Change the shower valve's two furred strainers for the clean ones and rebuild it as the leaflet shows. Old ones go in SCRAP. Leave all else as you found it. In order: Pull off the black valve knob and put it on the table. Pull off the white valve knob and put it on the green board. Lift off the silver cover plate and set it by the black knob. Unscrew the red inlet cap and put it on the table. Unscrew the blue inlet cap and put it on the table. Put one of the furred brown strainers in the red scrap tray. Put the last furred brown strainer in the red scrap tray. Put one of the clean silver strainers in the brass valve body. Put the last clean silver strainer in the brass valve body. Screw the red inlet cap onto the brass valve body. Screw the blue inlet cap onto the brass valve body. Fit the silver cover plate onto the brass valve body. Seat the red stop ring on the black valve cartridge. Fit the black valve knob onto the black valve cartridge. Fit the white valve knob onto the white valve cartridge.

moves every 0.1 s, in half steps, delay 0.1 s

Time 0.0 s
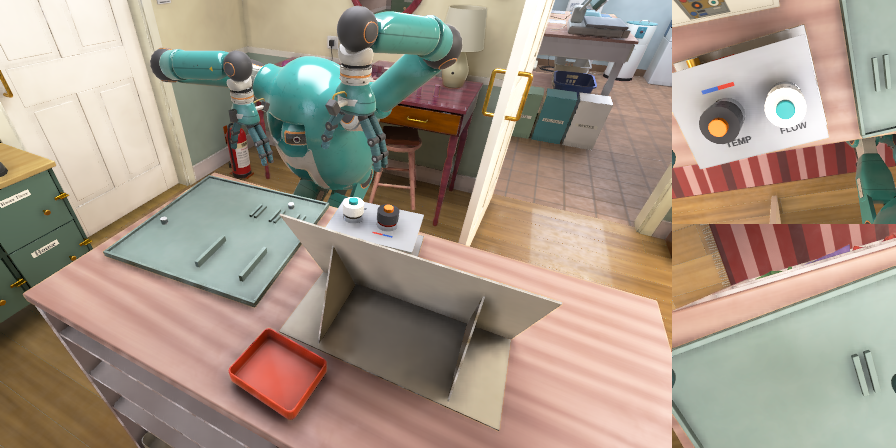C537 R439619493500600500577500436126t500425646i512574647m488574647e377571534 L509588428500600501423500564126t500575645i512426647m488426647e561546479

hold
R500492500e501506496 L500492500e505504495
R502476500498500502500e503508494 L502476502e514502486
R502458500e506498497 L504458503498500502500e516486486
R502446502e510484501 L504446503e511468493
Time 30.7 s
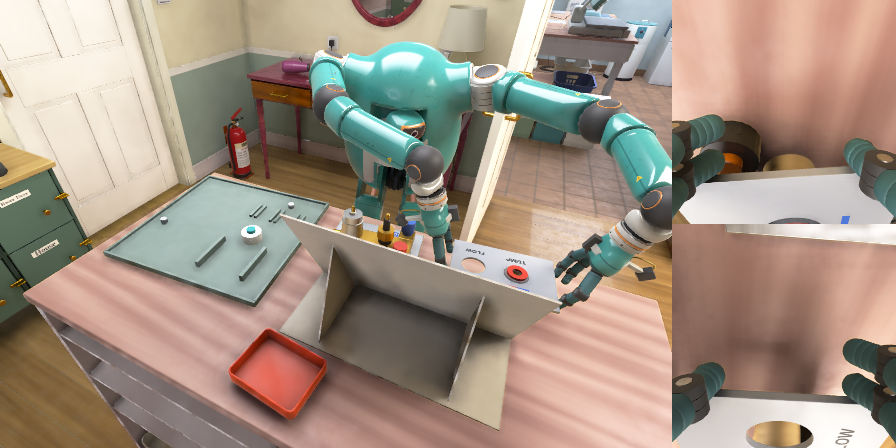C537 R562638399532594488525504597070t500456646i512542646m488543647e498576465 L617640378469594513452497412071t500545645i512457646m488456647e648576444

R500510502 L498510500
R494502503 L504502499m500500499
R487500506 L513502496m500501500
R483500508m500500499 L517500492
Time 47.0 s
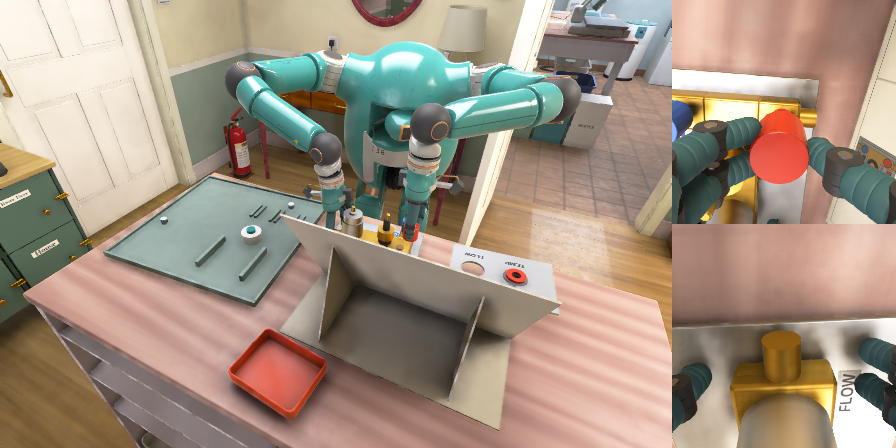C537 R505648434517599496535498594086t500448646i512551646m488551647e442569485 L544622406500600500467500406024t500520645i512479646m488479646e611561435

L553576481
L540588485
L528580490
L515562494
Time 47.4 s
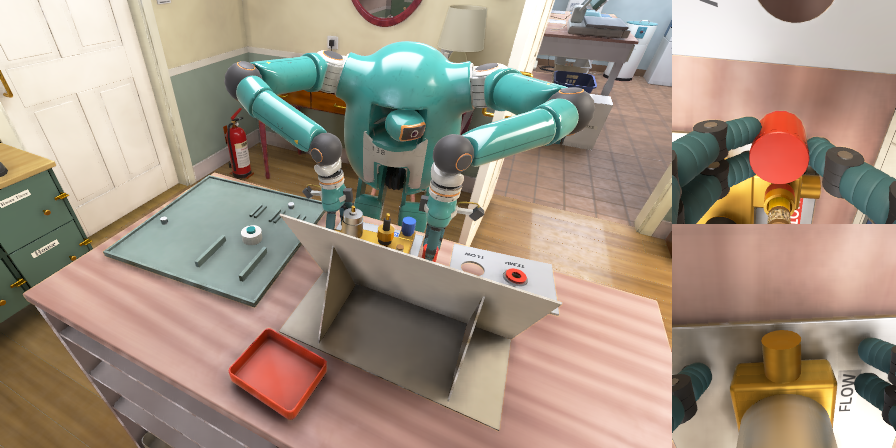C537 R505648434517599496535498594086t500448646i512551646m488551647e442569485 L555639403500600500466500406024t500520645i512479646m488479646e621569435

L507546495
L503538496
Rt500501500 L500530498t500490497i500509498m500509498
L500518500t500497499i500503499m500503499
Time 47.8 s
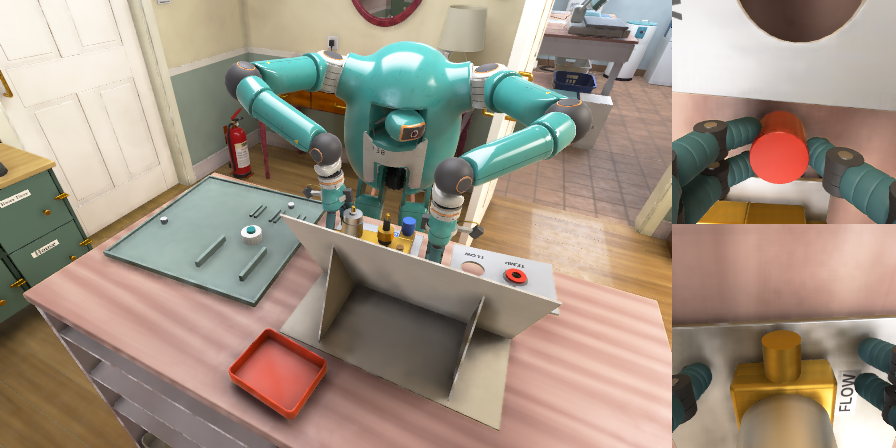C537 R505648434517599496535498594086t500448646i512551646m488551647e442569485 L556648402500600500466500406024t500520645i512479646m488479646e622574435

Lt500501500i500499500m500499500
L500506498t500502500i500498500m500498500
Lt500503500i500496500m500496500
Lt500503500
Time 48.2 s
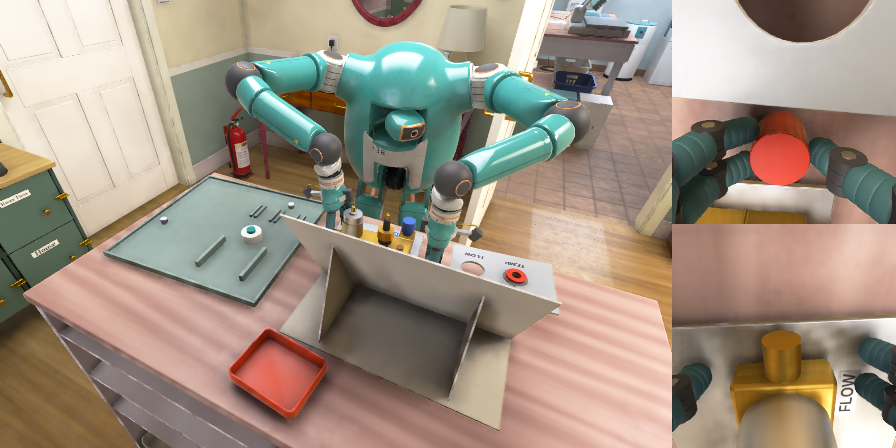C537 R505648434517599496535498594086t500448645i512551646m488551647e442569485 L556648402500600500466500406028t500522645i512477646m488477646e622574435

hold
Lt500503500
Li500499500m500499500
hold
Lt500501500
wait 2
L500484500
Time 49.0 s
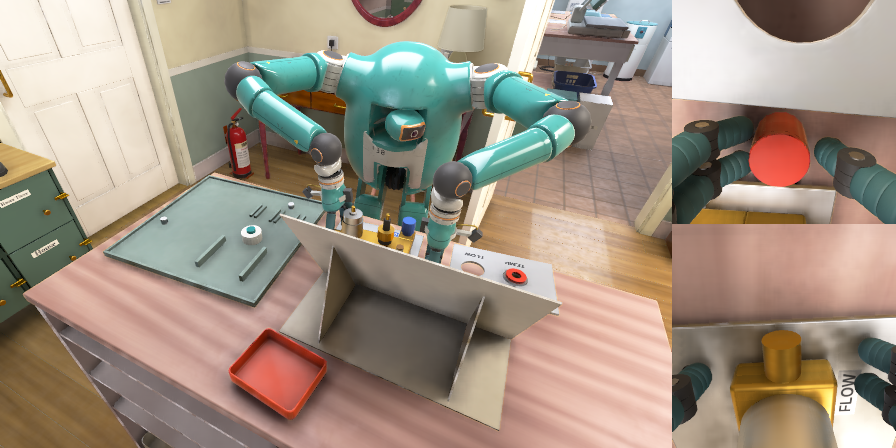C537 R505648434517599496535498594086t500448645i512551646m488551647e442569485 L556648402500600500466500406036t500527645i512474646m488474646e621574435

L498466502
L494454515500504500500
L489448535500508500500
L481440554500514500500
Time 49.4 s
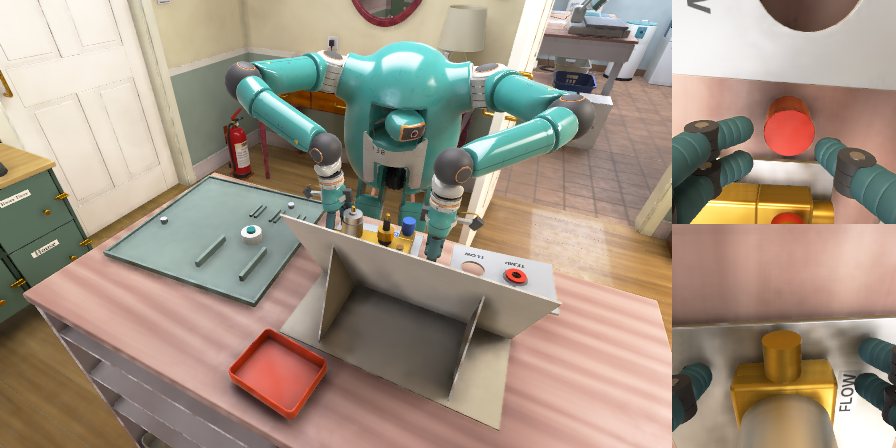C537 R505648434517599496535498594086t500448645i512551646m488551647e442569485 L555640405500600500464500407036t500527645i512474646m488474646e622571435

L475442569500518500500
L473448579500520498500
L473456583502522498500e493464505
Ri500495501 L476472575502520500500e490474503
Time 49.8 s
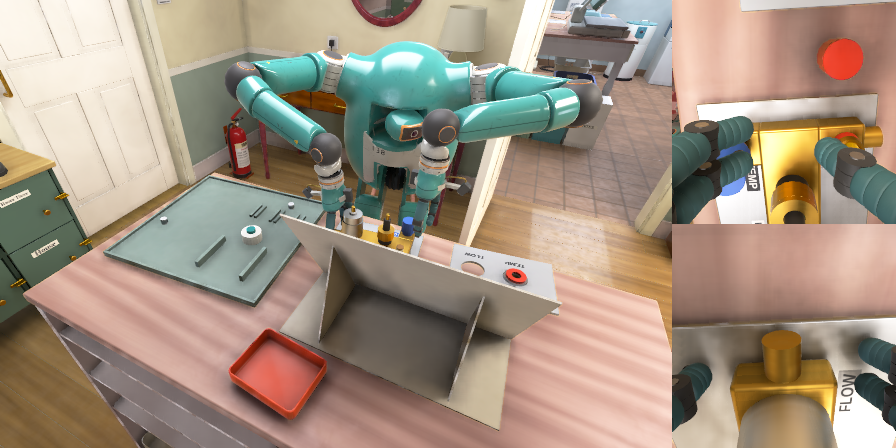C537 R505648434517599496535498594086t500448645i512551646m488551647e442569485 L550628421500600499452499412036t500527645i512474646m488474646e623564436

L480486562502516500500
L487504535502510500500
Rt500501501i500495502 L494514513
L498514502
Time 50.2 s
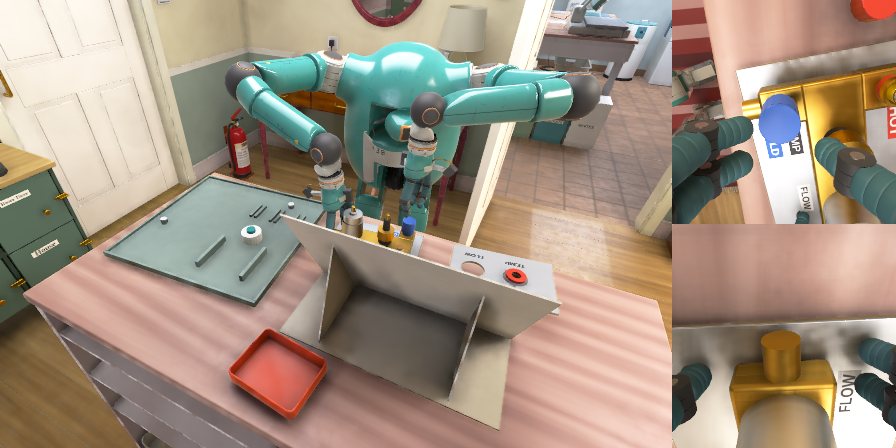C537 R505648435516599496535498594086t500448645i512551646m488551647e442569485 L547626432500600500443500418036t500527645i512474646m488474646e621560436

hold
hold
hold
L501518496
L501532496
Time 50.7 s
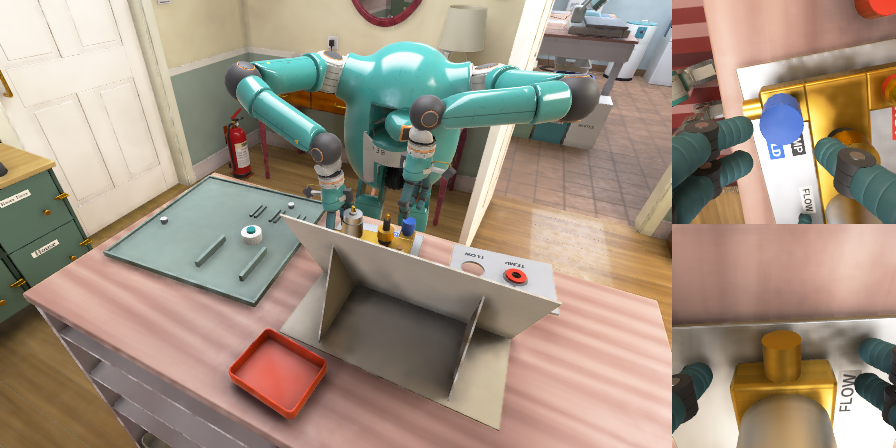C537 R505648434516599495535499594086t500448646i512551646m488551647e442569485 L546627433500600500443500418036t500527645i512474646m488474646e621562436

L500538498
Rt500501499 L500534498
L500530498
L500522498t500497500i500503500m500504500
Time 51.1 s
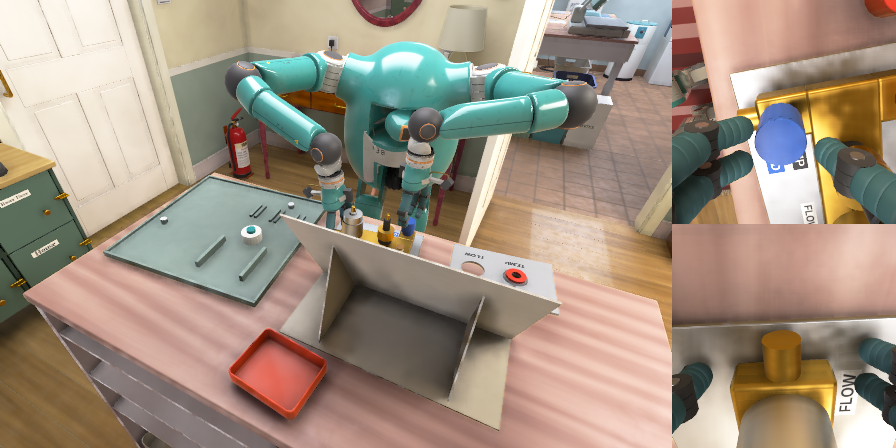C537 R505648434516599495535498594086t500448646i512551646m488551647e442569485 L547634432500600500443500418036t500527645i512474646m488474646e621565435

L500512498t500489500i500511500m500511500
Lm500511500
L500502498t500499500i500501500m500501500
Rt500500501i500494503 Lt500496497i500503498m500504498
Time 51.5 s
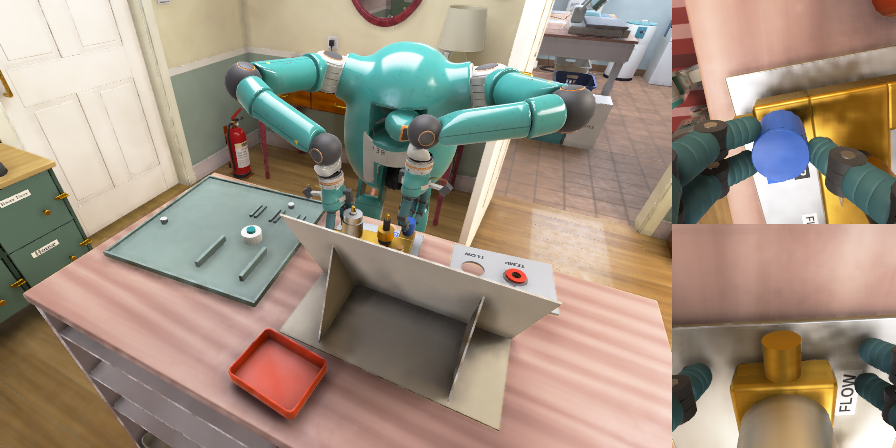C537 R505648434517599496535498594086t500448645i512551646m488551647e442569485 L547637432500600500443500418026t500522646i512479647m488479647e621566435

Lt500489495i500507496m500508496
L498502498500494500500t500486494i500510496m500511496
L500500498500458500500t500485495i500511497m500512496
L501500496500418500500t500488496i500509498m500510497
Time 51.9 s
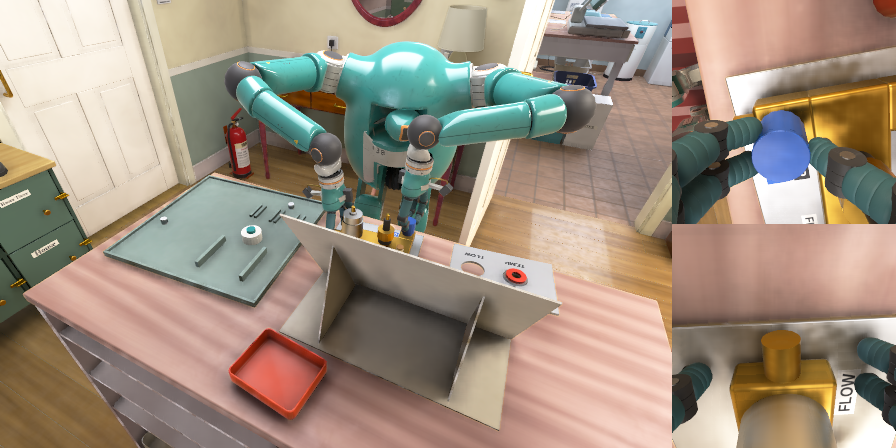C537 R505648435517599496535498594086t500448646i512551647m488551647e442569485 L547637432500600500445500417025t500521644i512480646m488479646e621566435

L501500496500394500500t500491498i500507499m500508498e500488502
L502500498500386500500i500507498
Ri500495501 L502500498500388500500t500489496i500509497m500510497
L502500498502402500500t500491497i500507498m500509498
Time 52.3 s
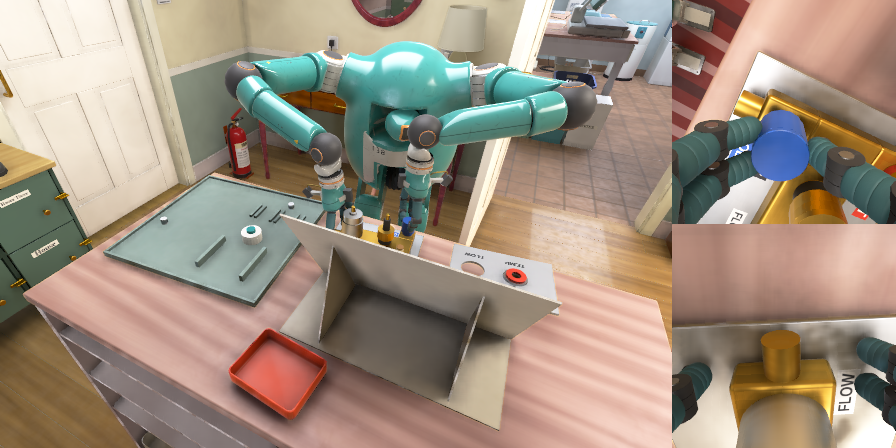C537 R505648435517599496535498594086t500448646i512551647m488551647e442569485 L547637432500600500514500401025t500521645i512479646m488479646e621565435

Rt500500499 L500500498502440500500
L500502498500478500500
Lm500509497
Ri500495502
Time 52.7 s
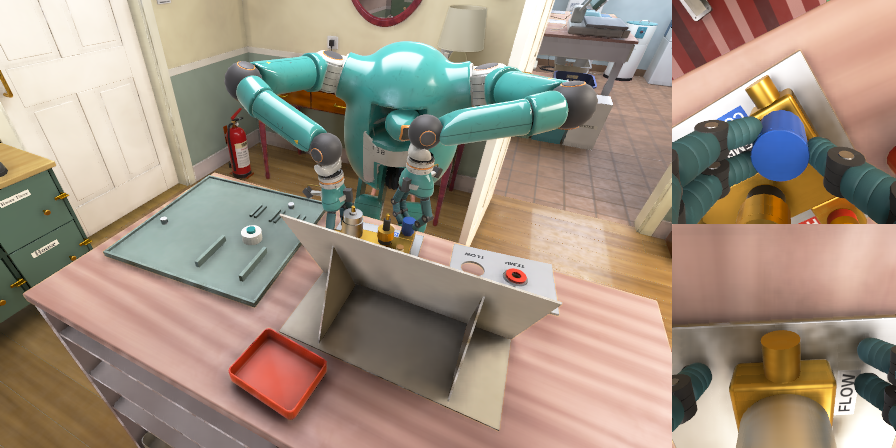C537 R505648435517599496535498594086t500448645i512551646m488551647e442569485 L547637432500600500558500418025t500521645i512479646m488479647e621564436

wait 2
Rt500501501
L503502496
Ri500496502
Lt500490497i500508498m500510497
